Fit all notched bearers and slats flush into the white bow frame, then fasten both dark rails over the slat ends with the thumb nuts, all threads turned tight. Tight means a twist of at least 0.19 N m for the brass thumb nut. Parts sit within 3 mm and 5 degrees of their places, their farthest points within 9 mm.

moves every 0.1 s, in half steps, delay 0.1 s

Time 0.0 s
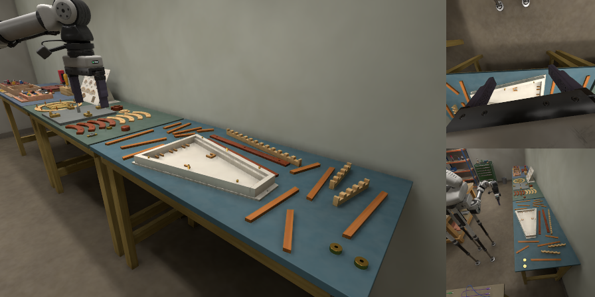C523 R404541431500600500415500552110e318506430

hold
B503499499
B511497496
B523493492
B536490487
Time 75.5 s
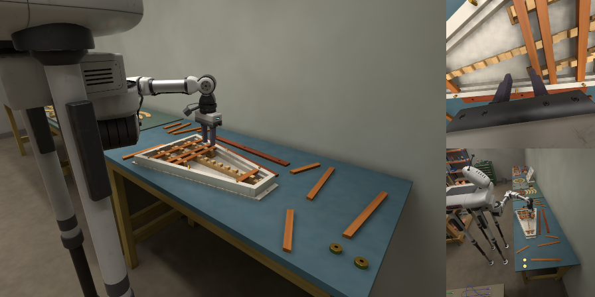C523 R490595487500600500434500575037e403539489

R629500472500512500500e631504530
R627500472500512500500
R627500472501510498500
R628498474501510498500
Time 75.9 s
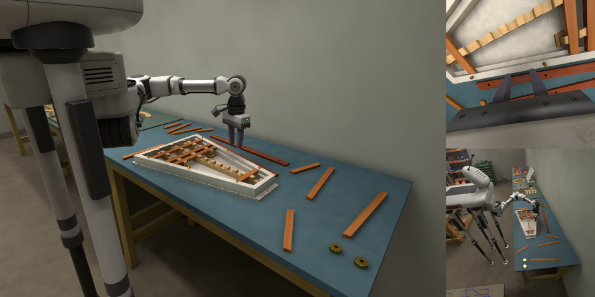C523 R516595482499600499441500580037e431539493

R628498474501512498500
R628500474500512500500
R628500474500510500500
R627500474501510498500
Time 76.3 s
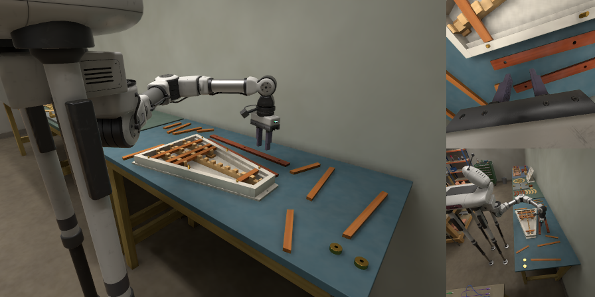C523 R543595476499600499447500585037e458539489

R622504474501510498500
R612514478501508498500
R587530485
R559544490501502498500
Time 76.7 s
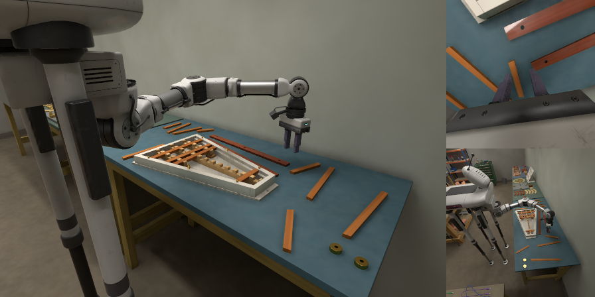C523 R567597471499600500452500588037e479541479

R529546497
R510542502
R501524503
R499508502
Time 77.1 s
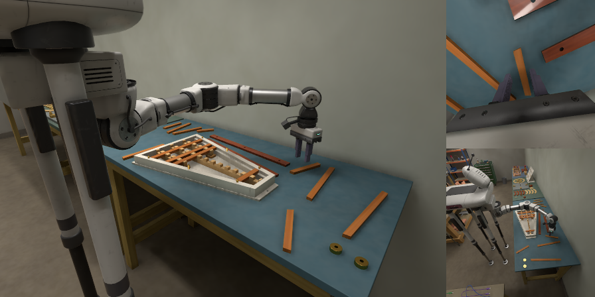C523 R573606470499600500453500588037e483545477

hold
hold
R499516502
R499530502
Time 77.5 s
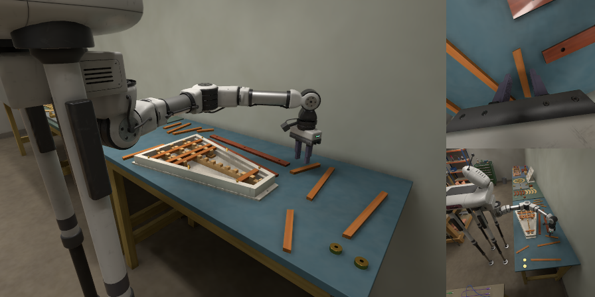C523 R573607470500600500453500588037e483545477

R499540502
R500540500
R500534500
R500526500
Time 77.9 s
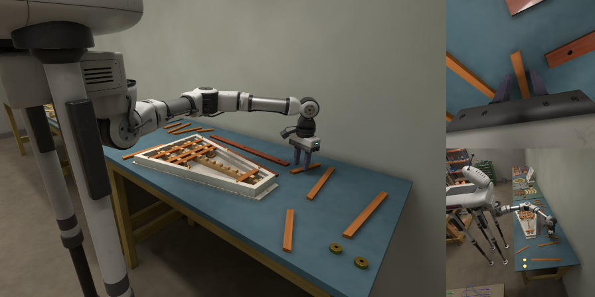C523 R572615470500600500453500588037e483549477

R500514500
hold
R500500500
R500500500500500500463
hold
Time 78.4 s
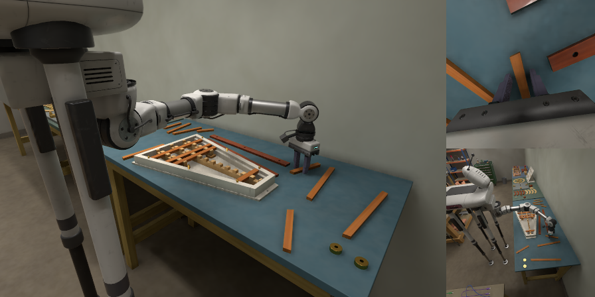C523 R572617470500600500453500588037e483550477

hold
hold
hold
hold
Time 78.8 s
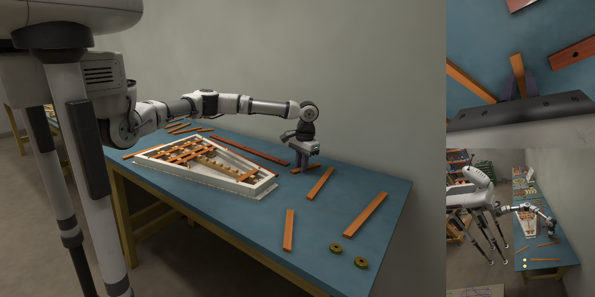C523 R572617470500600500453500588018e483550477

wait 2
R500482500
R500460500
R498432499
R493418497
R463416491500498500500
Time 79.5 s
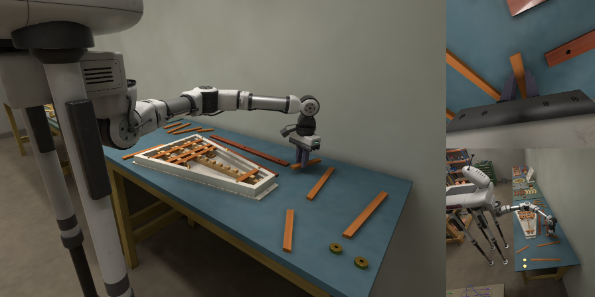C523 R572607470500600500453500588018e482544477

R429428483500494500500
R399454477500488500500
R384480472499484502500e404492546
R376498469499480502500
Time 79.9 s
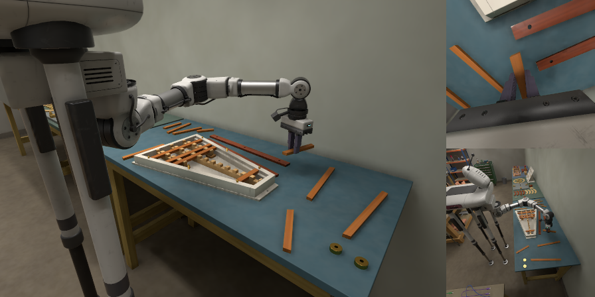C523 R557594467501600501448500585018e466538486

R374502468497478501500
R374502468497478501500
R374502468499480502500
R376504469499480502500
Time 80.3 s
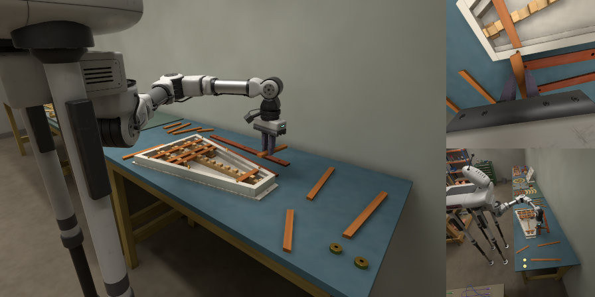C523 R532594460501600500436500577018e444537492

R378504470497482501500
R390510473497484501500
R405520477499486502500
R432532482
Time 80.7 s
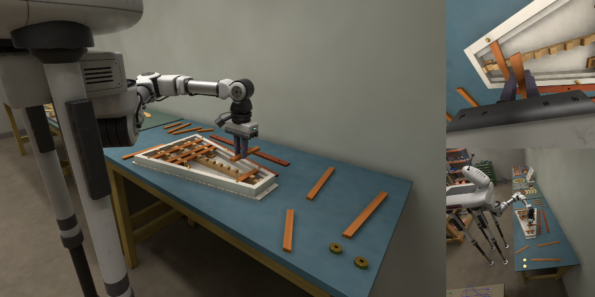C523 R508595454501600500427501568018e425538493

R457540488499496502500
R481536494
R494526499
R498514499
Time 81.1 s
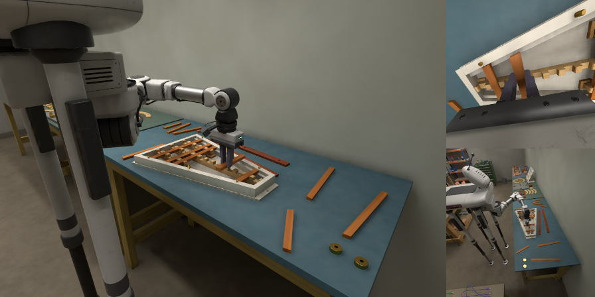C523 R501602452500600499425500566018e420541492

hold
R500500500
hold
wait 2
R502504501501500498500
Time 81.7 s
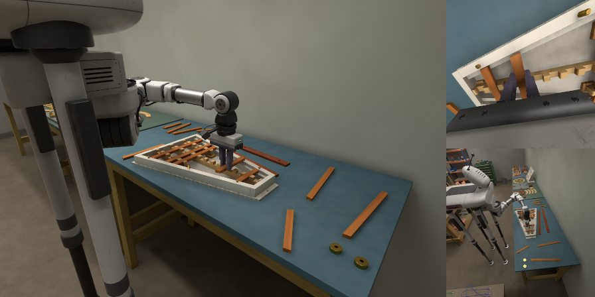C523 R500603452500600499425500566018e420541492

R502508501
R500510500
R500512500
R500514500
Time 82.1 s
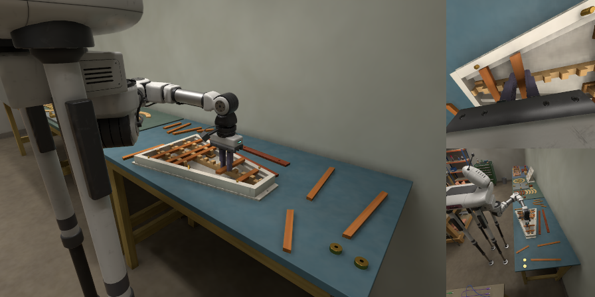C523 R501605452500600500425500566018e420542492

R500516500
R500514500
R500512500
hold
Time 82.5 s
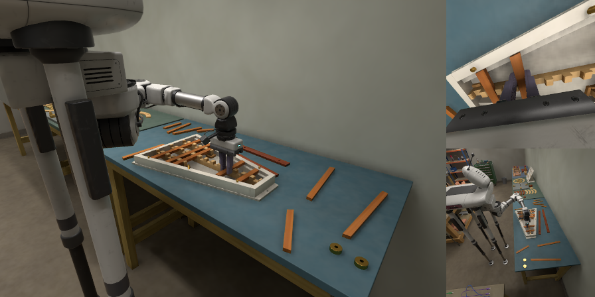C523 R501608452500600500425501566018e420543493

R500502500
hold
hold
R500500500500500500510
R500500500500500500506
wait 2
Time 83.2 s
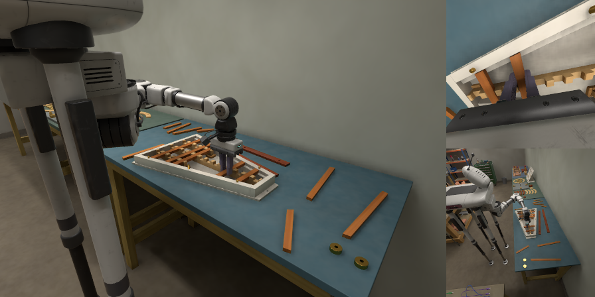C523 R501608452500600500425500566028e420544493

hold
hold
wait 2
R503476499
R509450495500500500513
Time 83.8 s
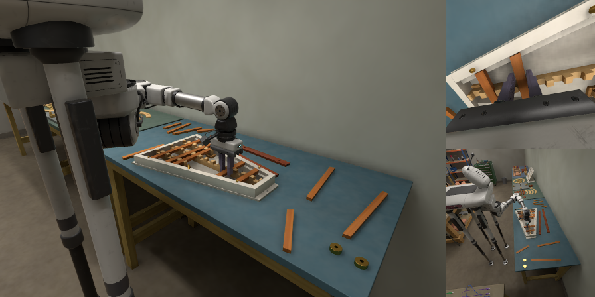C523 R501608452500600500425500566024e420543492

R535436480
R565440465
R596460449500502500500e620484499
R612482441500504500500
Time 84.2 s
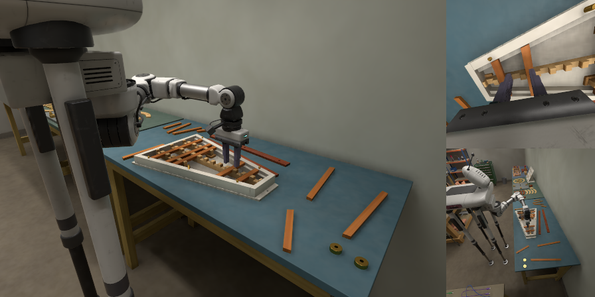C523 R510596448500600500425500566037e435537493

R618496437500504500500
R618498437500504500500
R618500437
R620500438501504498500
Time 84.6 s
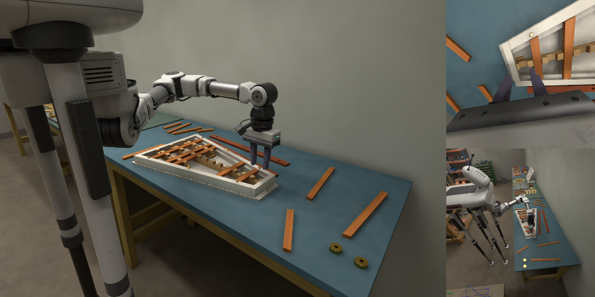C523 R534595435499600500427500568037e464536486

R620500438501504498500
R620500438501504498500
R620500438499504497500
R620502438498504499500
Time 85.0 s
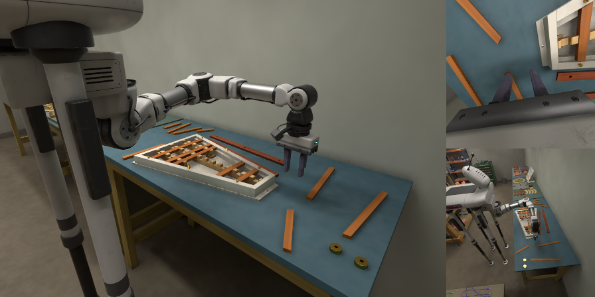C523 R558595422499600500429499570037e488536472

R620502438500504500500
R619502440501504498500
R614504442501504498500
R608510446501504498500
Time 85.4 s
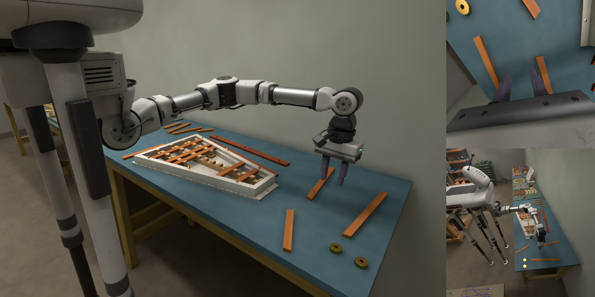C523 R582595409499600500431499572037e507538451

R588526457
R565540469
R536546487
R514542497
